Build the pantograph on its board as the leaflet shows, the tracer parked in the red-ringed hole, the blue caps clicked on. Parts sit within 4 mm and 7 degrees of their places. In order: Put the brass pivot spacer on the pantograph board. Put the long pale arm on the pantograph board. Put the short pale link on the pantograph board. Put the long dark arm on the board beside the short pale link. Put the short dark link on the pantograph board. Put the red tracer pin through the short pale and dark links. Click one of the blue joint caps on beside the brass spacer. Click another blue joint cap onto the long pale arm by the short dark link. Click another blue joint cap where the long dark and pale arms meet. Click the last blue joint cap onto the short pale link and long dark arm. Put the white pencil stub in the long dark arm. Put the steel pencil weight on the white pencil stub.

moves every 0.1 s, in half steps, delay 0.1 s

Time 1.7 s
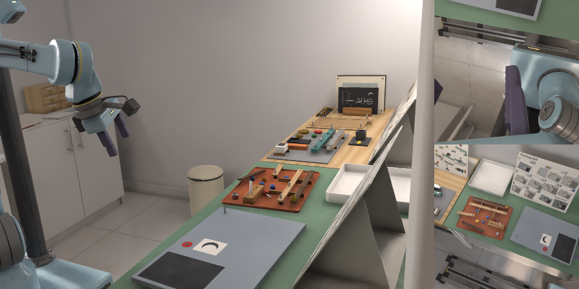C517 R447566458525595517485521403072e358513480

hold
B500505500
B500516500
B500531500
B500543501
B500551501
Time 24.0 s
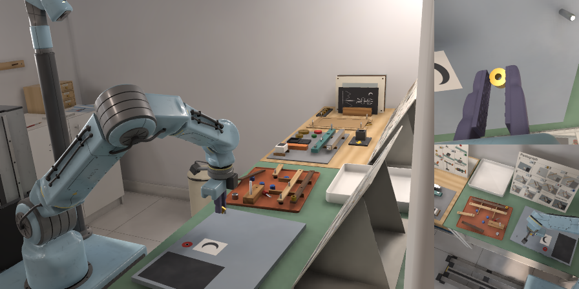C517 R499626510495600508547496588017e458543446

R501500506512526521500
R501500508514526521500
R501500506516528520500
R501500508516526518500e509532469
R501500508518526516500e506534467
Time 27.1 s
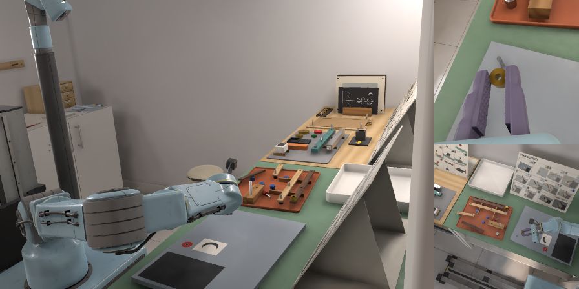C517 R503625523506548588600500493017e456580411

R497508543498502502500
R497512527
R499512508500500500500
R500510500
R500506500
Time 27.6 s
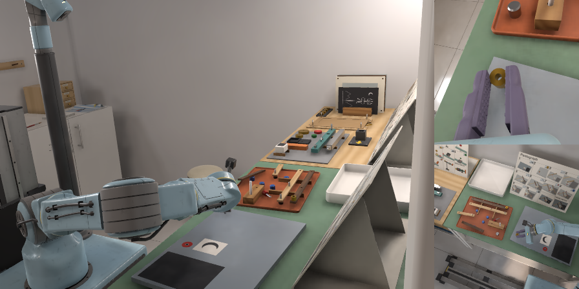C517 R503628530506548587600501493017e462578418

R500504500
hold
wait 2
R500502500
R500506500
R500512500
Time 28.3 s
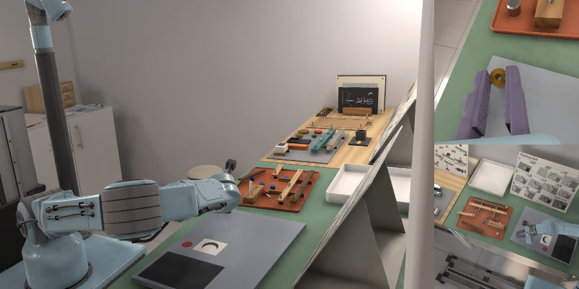C517 R503629530506548587600501493017e462578418

R500516500e506518497
R500522500
R500522500
R500522500
R500518498
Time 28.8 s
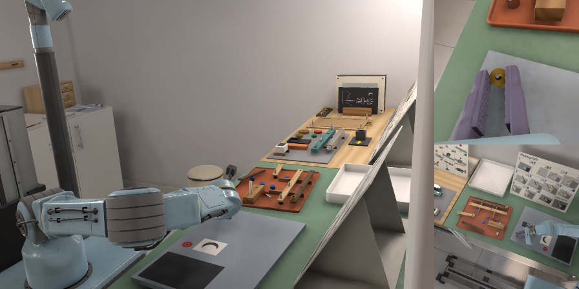C517 R503633530506548587600501493017e464582417

R500510500
hold
hold
R500500498500500500510
hold
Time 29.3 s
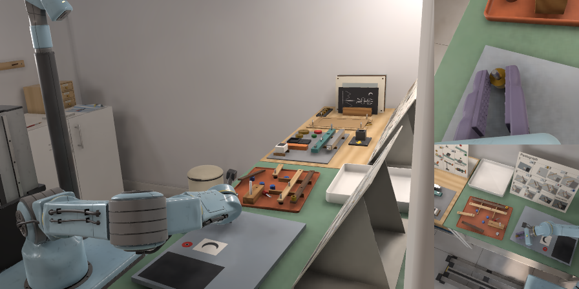C517 R503636530506548587600501493017e464584417

hold
hold
hold
hold
R502478496
R505456493
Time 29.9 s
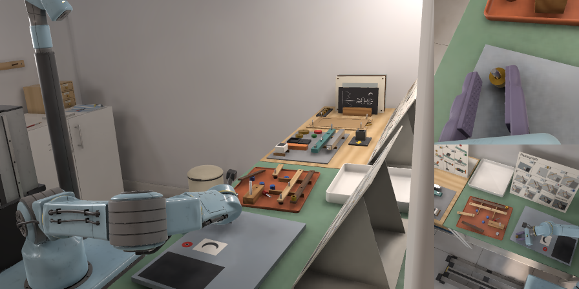C517 R503636530506548587600501493027e464584417

R521444512498502500500
R542446536498506500500
R558452556496508500500
R565464563496510500500e540466574
R570476571496510500500
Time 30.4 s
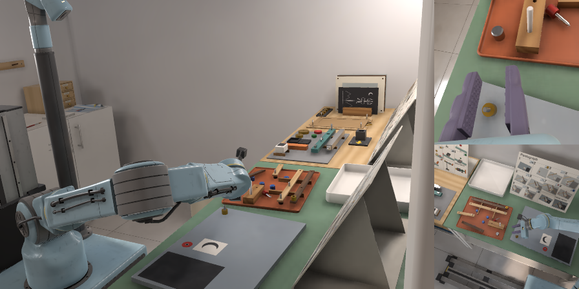C517 R513622538509551586599501489027e467573425

R574484570496512500500
R574490572494512499500
R572496571494512499500
R574498572494514501500
R574500570494514501500e533498595
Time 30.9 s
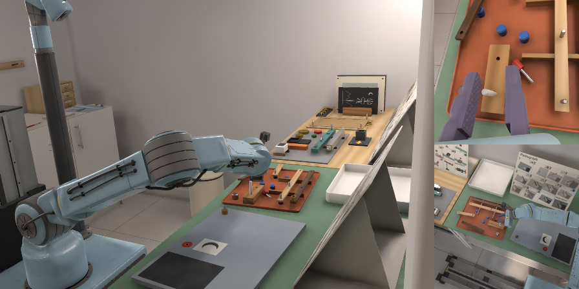C517 R532619557518555582598500478027e477567449

R574500572494512501500
R574504570494512501500
R572508571494514501500
R572514571496514500500
R572522569496512500500
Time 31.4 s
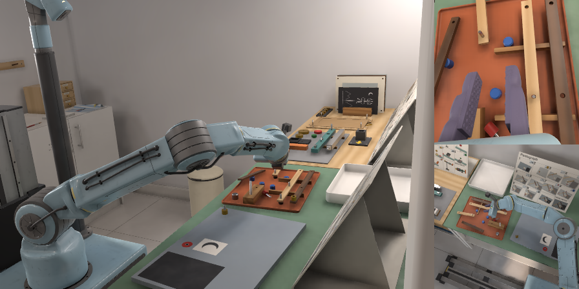C517 R552620576526559576594500467027e485569476

R569528563496510500500
R556526554496508500500
R545526541496506500500
R529518525498506500500
R518512514
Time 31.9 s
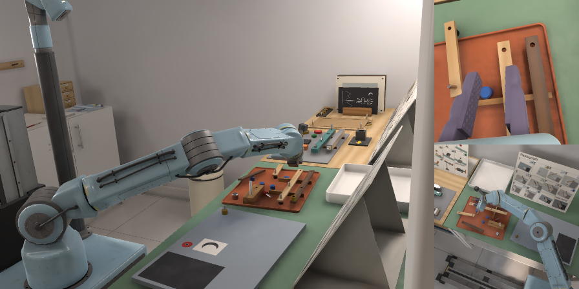C517 R567626591531562572592500461027e488582502

R509506505
R504506504
hold
hold
hold
R503522506498500500500
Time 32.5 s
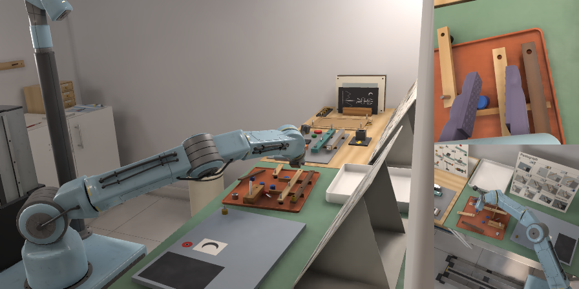C517 R569627593532562571591500459027e488585507

R504542514498500502500
R504548516e504542518
R503540510e503536510
R501530506e503522506
R496518504e504510502
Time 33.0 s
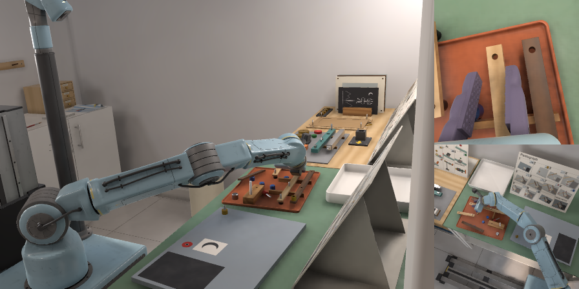C517 R570636595531563571591500459027e489593510

R498506502
R500502500
hold
R500502500500500500483
R500500500
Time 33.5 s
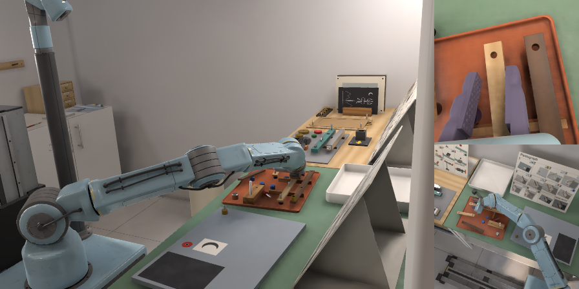C517 R569639596531563571591500459027e489594510

hold
hold
hold
hold
hold
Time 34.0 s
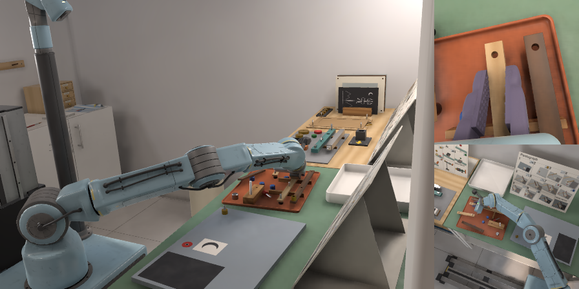C517 R569639596531563571591500459017e489594510

hold
R500476500
R496452496
R477440478500494500500
R457444456500490500500
R441448438500484502500
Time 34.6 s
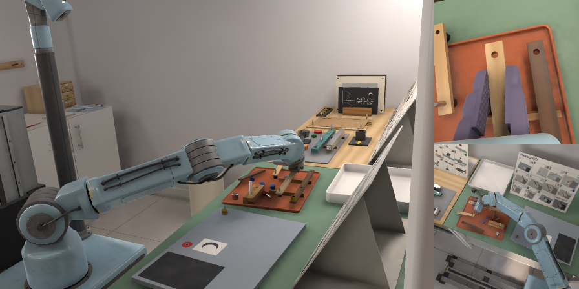C517 R567631594530563571592500461017e489587507

R428460431498480502500
R423472426500478502500e488450387
R421480422500476500500e485466385
R421488420500474500500e482478391
R419492422500472502500e479486398
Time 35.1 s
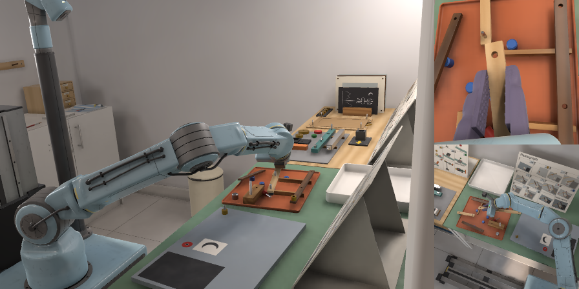C517 R549620575518563576597500477017e486571478

R419492420500472502500e477490402
R419496420500472502500e474494406
R419498420500474502500e470500409
R419500420500474502500e468504413
R419502420500472500500e467508415
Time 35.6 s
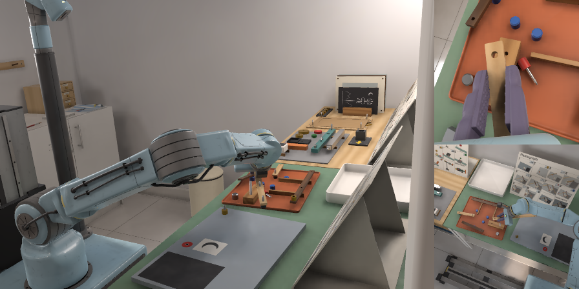C517 R527619554498563578600501501017e479568452

R421508420500472500500
R423516420500476502500
R423520422500478502500
R430524431500480502500e465516437
R441526442500484502500e470520447
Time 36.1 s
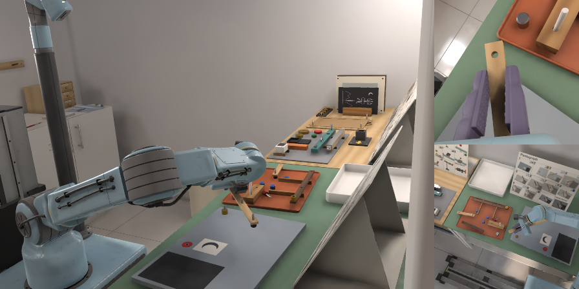C517 R506621533481562576597501524017e469569431

R461520458500488500500e478516464
R477512474500492500500
R489506487
R493504495
R498502498
